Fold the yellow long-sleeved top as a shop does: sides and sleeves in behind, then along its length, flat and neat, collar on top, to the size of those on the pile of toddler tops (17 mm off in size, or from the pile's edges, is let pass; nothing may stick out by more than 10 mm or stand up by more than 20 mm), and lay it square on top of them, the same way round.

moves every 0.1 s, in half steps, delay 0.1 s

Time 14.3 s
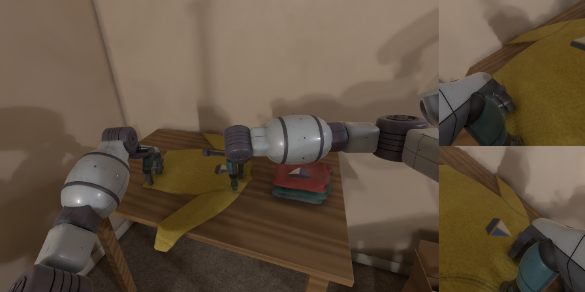C528 R508633426500600501517499599047t522524653i530591655m506591655e619578392 L427634440500600500483500401048t521477653i530408655m506409654e416606305

Rt500504500m500495500 L499510502i500505500m500505500
Rt500504500i500493500m500495500 Lt500495500i500505500m500505500
Rt500504500i500493499m500495500 L499512502t500495500i500505500m500505500
Rt500505500i500492499m500495500 Lt500495500i500505500m500505500
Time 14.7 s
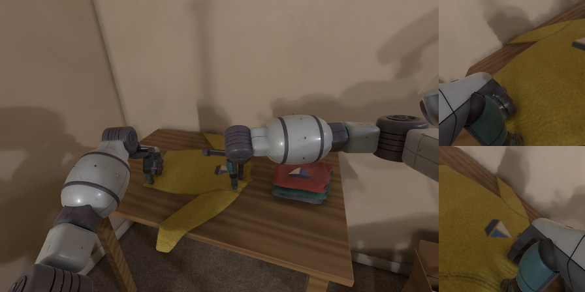C528 R508633426500600501517499599037t522528653i530585655m506585655e619578392 L427634440500600500483500401039t521473654i530413655m506414654e417606305

Rt500505500i500493500m500495500 Lt500494500i500506500m500505500
Rt500505500i500495500m500495500 Lt500494500i500506500m500505500
Rt500506500i500494500m500495500 Lt500494500i500506500m500505500
Rt499506500i500493500m500495500 Lt500494500i500506500m500505500
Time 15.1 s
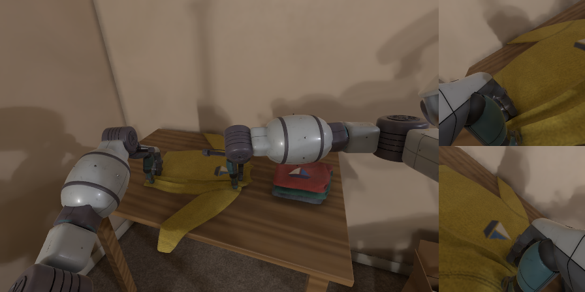C528 R508633426500600501517500599027t522532654i530579655m506580654e619578392 L427634440500600500483500401029t521469654i530419655m506420654e417606305

Rt499506500i500494500m500495500 Lt501493500i500506500m500505500
Rt500506500i500493500m500495500 Lt501493500i500506500m500505500
R500510500t500506500i500492499m500495500 Lt500493500i500506500m500505500
Rt500506499i500492499m500495500 Lt500493499i500507499m500505500
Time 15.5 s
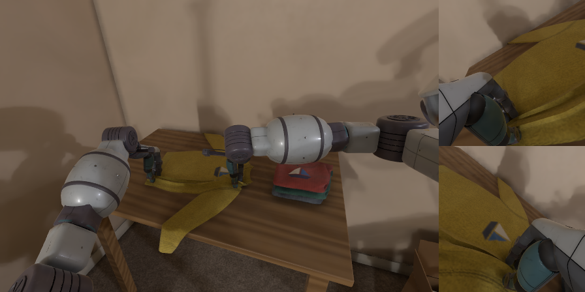C528 R508633426499600501517499599013t522539654i530571655m506573655e619578392 L427633440500600500483500401015t521462654i530427655m506426655e417606305

Rt500506499i500493499m500495500 L498510499t500493499i500507499m500505500
Rt500506500i500494500m499495500 Lt500493499i500506500m500505500
Ri500494499m499495500 L499512502i500505500m500505500
Rt499506500i500499500m500495500 Lt500495500i500506500m500505500
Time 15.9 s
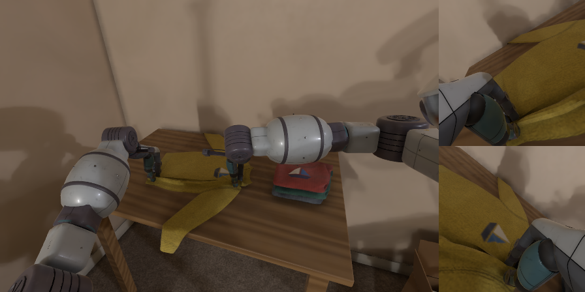C528 R508633426500600500517500599003t522543654i530565655m506567655e619578392 L427633440500600500483500401003t521456653i530433655m506432655e416606305

Rt499502499m500494500 Lt500494500i500506499m500506500
Rt500513496i499490497m501496498 Lt500497499i500503499m500501499
Rt502523492i499483494m501494496 Lt501487496i499510497m500505498
Rt503531489i498478491m501492495 Lt502476492i499516494m501508496
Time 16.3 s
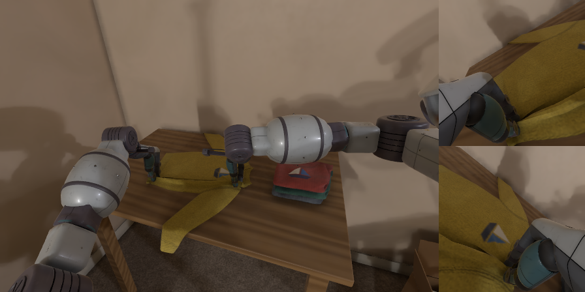C528 R508633426500600500517500599000t522543654i530564655m506563655e619578392 L427633440500600500483500401000t521456654i530437655m506435655e417606305

L498510499t503469488i498520491m501511495
Ri497481492
hold
L499512502i495518492
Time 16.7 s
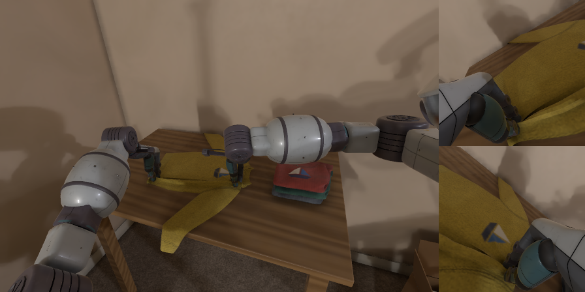C528 R508633426500600500517500599000t520545654i531562655m506563654e619578392 L427634440500600500483500401000t522454654i534438655m506439654e416606305

hold
Rt505530489 L499510502
Li502520492
R501510503
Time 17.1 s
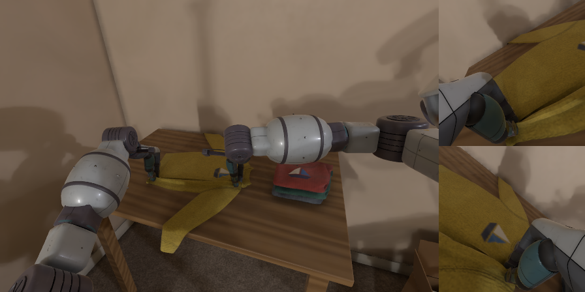C528 R508633426499600500517500599000t519545654i529562655m506563654e619578392 L427634440500600500483500401000t518453654i526436655m506438654e417606305

L497512501
R502510501
hold
hold
hold
hold
hold
hold
L497510501
hold
L497512501
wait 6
R502504501 L497506501
R502496501 L497498501
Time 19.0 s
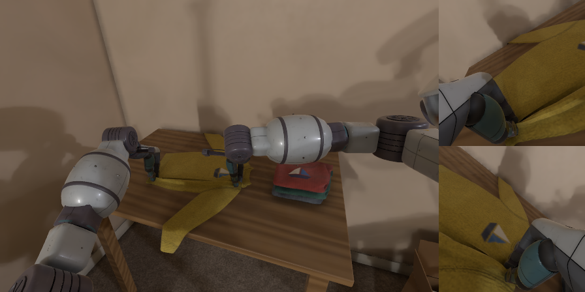C528 R508633426500600500517500599000t519545654i529562655m506563654e619578392 L427634440500600500483500401000t518454654i526437655m506438654e417606305

R500484500 L496486500
R498470499 L496472500501500498500
R497458496 L495456497
R497452496501500498500e495472504 L494450494
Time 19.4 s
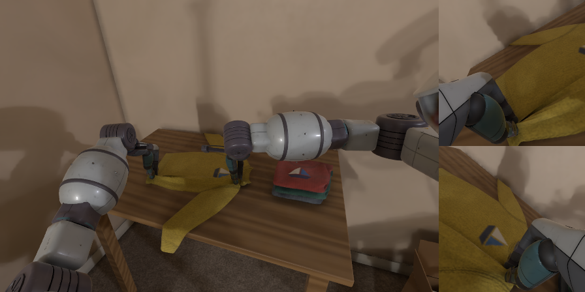C528 R507627426500600500517500599000t519545654i529562655m506563654e618576392 L426628440501600500483500401000t518454654i526437655m506438654e416604306

R497452494e493470505 L493450492
R495452493501500498500e491472504 L492452489
R493452492503500499500e489476503 L490452488503500499500
R491450491503498499500e492474502 L490450485503498499500
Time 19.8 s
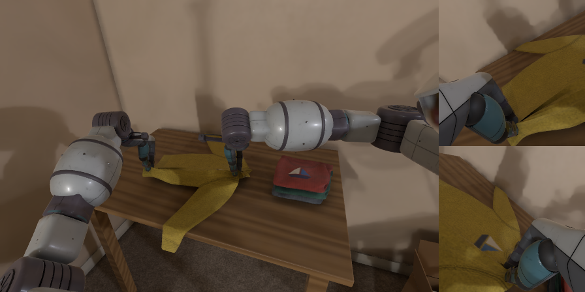C528 R506617424501600501517499599000t519545654i529562655m506563654e617570393 L425617438501600501483501401000t518454654i526437655m506438654e414600305

R490452488503498499500e489474503 L490452481503498499500
R489454487505498498500 L486452479504498500500
R488456484505496498500 L485456476505496498500
R486454484505496498500 L484456475505496498500
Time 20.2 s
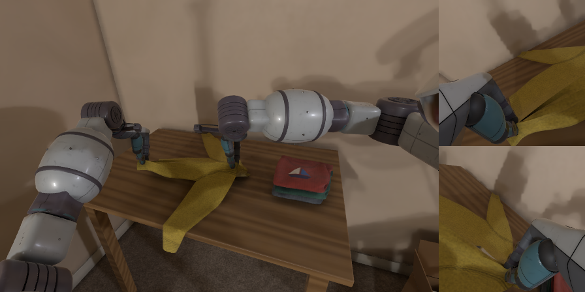C528 R504608422501600504515495599000t519545654i529562655m506563655e615566393 L423608434501600504485504401000t518454654i526437655m506438654e411598303

R488462484505496498500e486474501 L485462476504498500500
R489468487504496500500e490460502 L488468480504498500500
R493478492503498499500e493458501 L492478485503498499500
R496486495e496466500 L494488490503498499500
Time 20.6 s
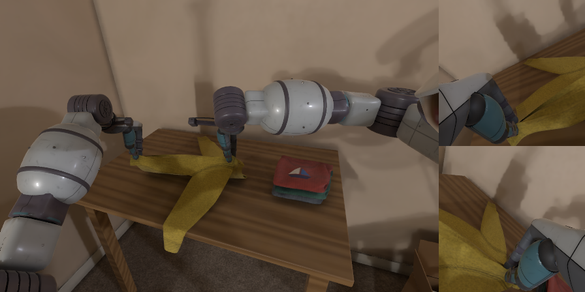C528 R502600419502600508512492599000t519545654i529562655m506563655e612557394 L420600429501600508487508401000t518454654i526437655m506438654e407596297

Re500480500 L497494496
hold
R500502500500500500500
hold
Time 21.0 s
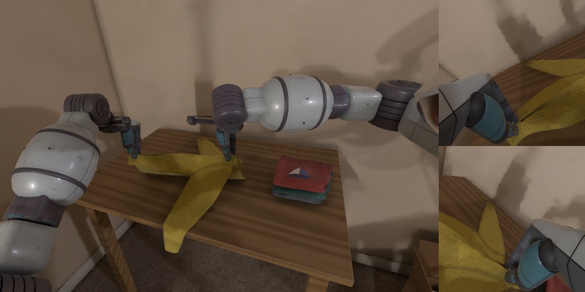C528 R501599419502600508513492599000t519545654i529562655m506563655e612555394 L419599429501600509488509401000t518454654i526437655m506438654e407596296

R501500498
hold
hold
hold
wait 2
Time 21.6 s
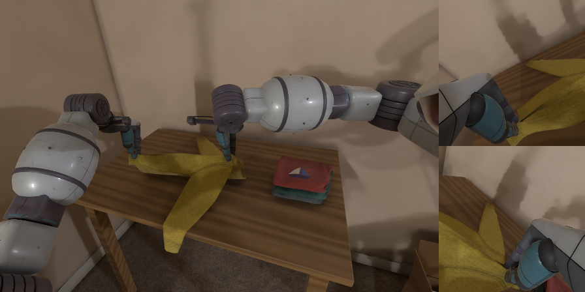C528 R501599419502600508512491599000t519545654i529562655m506563655e612555394 L419599429501600509488509401000t518454654i526437655m506438654e407596296

R498494499 L497496496
R496488498503498499500 L494490494
R492482494504498500500 L490480490503498499500
R489476492504496500500 L488474484504496500500
R485464490504496500500e488460498 L484466478507496499500
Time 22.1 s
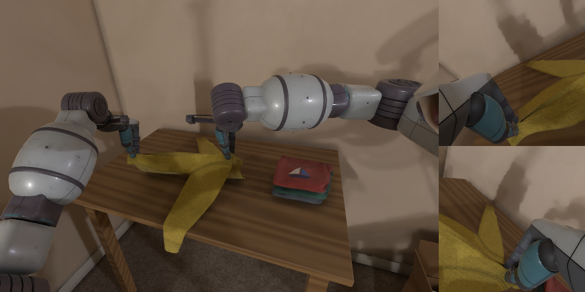C528 R501597418502599510512490599000t519545654i529562655m506563655e611554394 L418597428502600509488509401000t518454654i526437655m506438654e406596296

R482456486507496499500e487432495 L482458474507496499500
R479450484507494499500e480438494 L477450472507494499500
R479448484507494499500 L476446469507494499500
R479448484507494499500e480460494 L476446469507494499500
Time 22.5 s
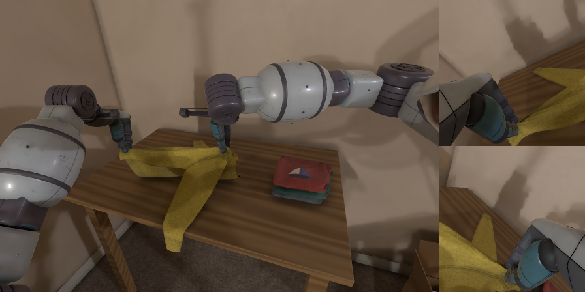C528 R496587415501599515508485599000t519545654i529562655m506564655e607541393 L414587422501599515493515401000t518454654i526437655m506438654e402593289

R477446483509494500500e483434489 L476446469507494499500
R478446482509494500500e482432486 L477446467509494500500e490488485
R478446482507494499500e483452489 L478446465509496500500e482482470
R480450482507494499500e481466492 L479448466507496499500e479476466
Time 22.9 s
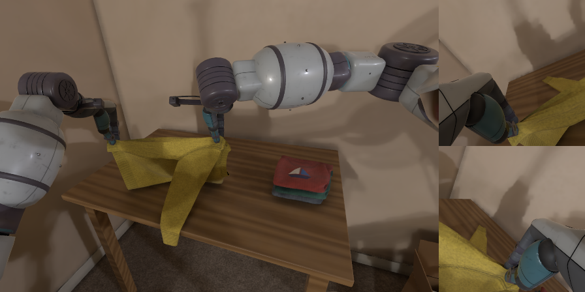C528 R491575412501598522503478598000t519545654i529562655m506564655e604529390 L409575415501598521497521402000t518454654i526437655m506438654e399590283

R479448484509494500500 L477444467507494499500
R478446482509494500500 L478448468507494499500
R478446482507496499500 L478446468509494500500
R478446482507496499500e483466489 L479446466509494500500
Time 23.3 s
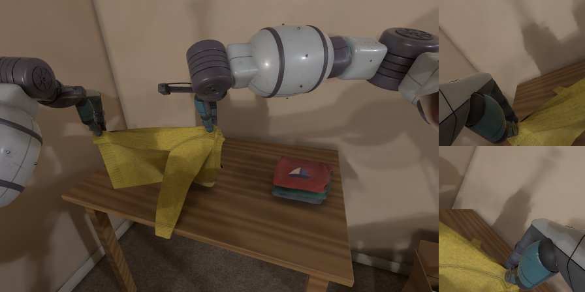C528 R487564408500596527499473596000t519545654i529562655m506564655e599523388 L404564408500596527501527404000t519454654i526437655m506438654e395585277

R480448482507494499500e484464487 L480446465506494501500
R481446481509494500500e486468488 L480446465506496501500
R479446480508494502500e486470488 L481446467507496499500
R479448480506494501500e484470487 L479448466507494499500
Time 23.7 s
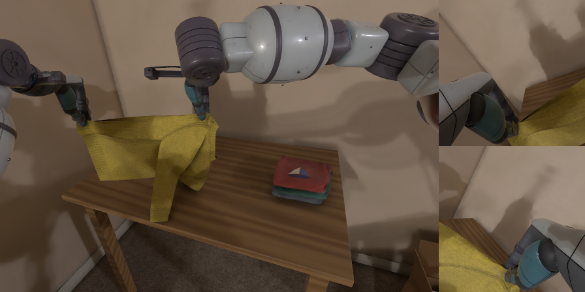C528 R482552404499594533495467594000t519545654i529562655m506564655e596516386 L400552401499595532504532405000t519454654i526437655m506438654e393582271

R480448482507494499500e487468486 L480448465506494501500
R481448481509494500500e487470486 L480446465508494502500
R479446480508494502500e485470485 L480448465509494500500
R479448480506494501500e485472485 L481448463507494499500
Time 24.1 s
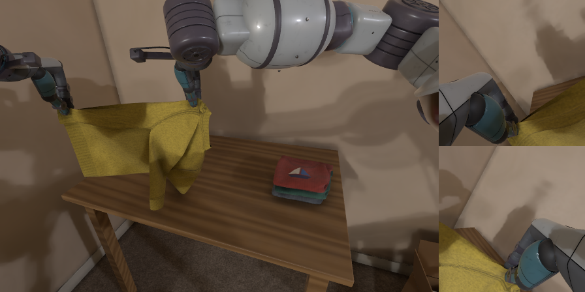C528 R477541400497592538491462592000t519545654i529562655m506564655e593509383 L396541394497593538508538408000t519454654i526437655m506438654e391578266

R479448480506494501500e483472484 L481448463506494501500
R480448478507494499500e482472483 L482448466506496501500
R482448479509496500500e484470483 L480446465506496501500
R482448479508496502500e487470482 L481448463506494501500
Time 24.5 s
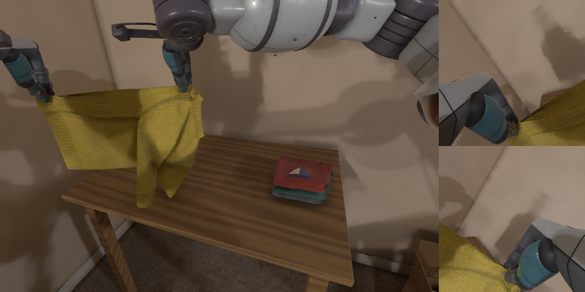C528 R473529396495590542488457590000t519545654i529562655m506564655e589503379 L391529386495591542512542410000t519454654i526438655m506438654e390574262

R480448478506494501500e489472483 L481448463508494502500
R480446478506494501500e487472482 L483446464508494502500
R480448478508494502500e487472482 L483446464506494501500
R482448479508496502500 L482450466506496501500
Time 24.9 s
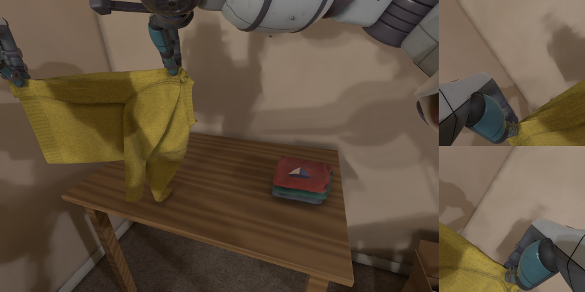C528 R468518391492588547485453587000t519545654i529562655m506564655e586497375 L388518378492588547515547413000t519454654i526437655m506438654e389570258

R482448479506496501500e482488488 L480448465506496501500
R481448476506496501500e479490489 L481448463506496501500
R481448476506496501500e483482484 L483448464506496501500
R482446474508496502500m501491495e486474479 L485446465506496501500
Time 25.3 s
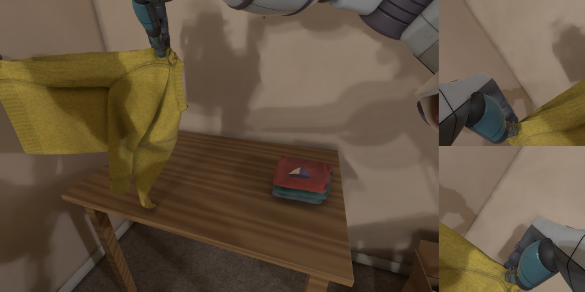C528 R464506387490586551483448584000t519545654i529562655m506564655e582493372 L383506371490586550517551416000t519454654i526437655m506438654e388566256

R483450473508496502500e486474479 L485448465506496501500
R484452475505496503500e488476480 L484452466505496503500
R484456478504496502500e488478480 L485456469505496503500
R486464484504496500500 L488464476
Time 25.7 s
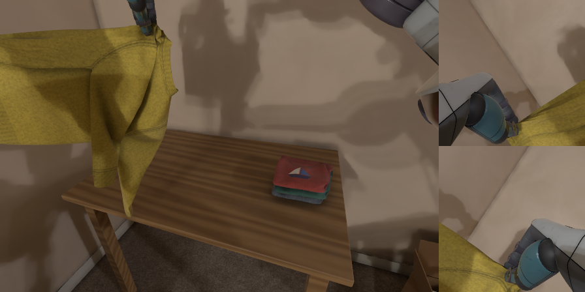C528 R460495381487583554481445581000t519545654i529562655m506564655e579488367 L380495363487583554519555419000t519454654i526437655m506438654e388562255

R489470487504498500500 L492470480504498500500
R494480490 L495480488
R497488494502500501500 L496488491502498501500
hold
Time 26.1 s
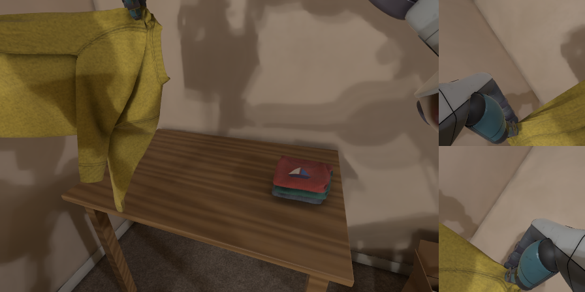C528 R458490379487582555480443580000t519545654i529562655m506564655e577486365 L378490360487582556520557420000t519454654i526437655m506438654e388560256

L500498500
R500500500
hold
hold
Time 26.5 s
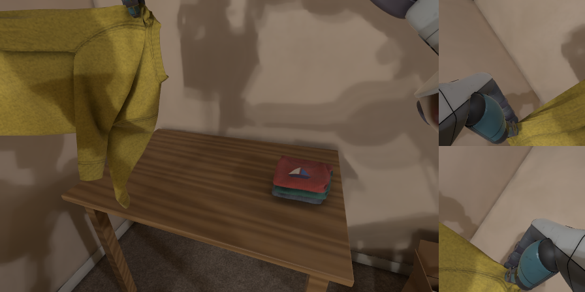C528 R458489379486582556480443579000t519545654i529562655m506564655e577486365 L378489360486582556520557421000t519454654i526437655m506438654e388560256

hold
hold
hold
hold
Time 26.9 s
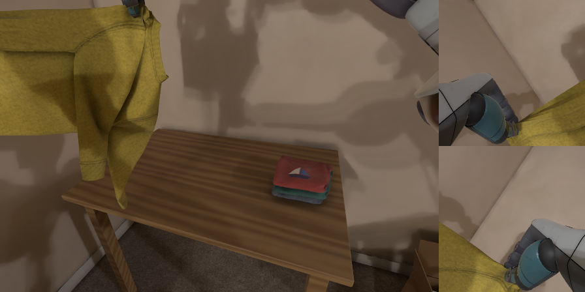C528 R458489379486582556480443579000t519545654i529562655m506564655e577486365 L378489360486582556520557421000t519454654i526437655m506438654e388560256

hold
hold
hold
hold
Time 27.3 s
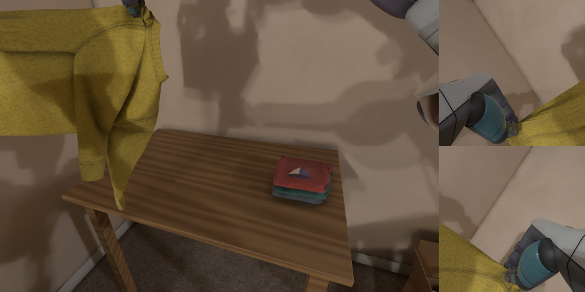C528 R458489379486582556480443579000t519545654i529562655m506564655e577486365 L378489360486582556520557421000t519454654i526437655m506438654e388560256

hold
hold
hold
hold
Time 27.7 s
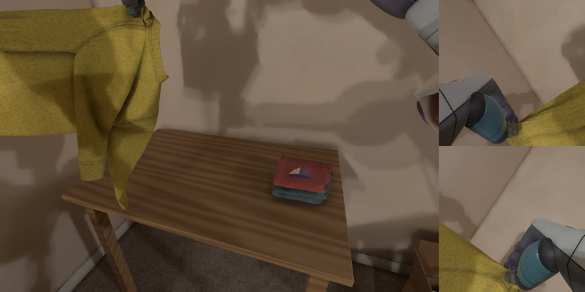C528 R458489379486582556480443579000t519545654i529562655m506564655e577486365 L378489360486582556520557421000t519454654i526437655m506438654e388560256

hold
hold
hold
hold
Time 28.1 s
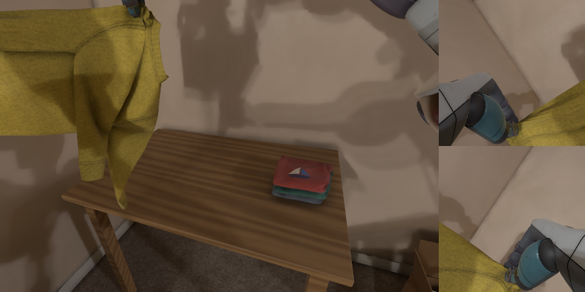C528 R458489379486582556480443579000t519545654i529562655m506564655e577486365 L378489360486582556520557421000t519454654i526437655m506438654e388560256

hold
hold
hold
R501504498 L498504499
R501510498 L498512499498502499500
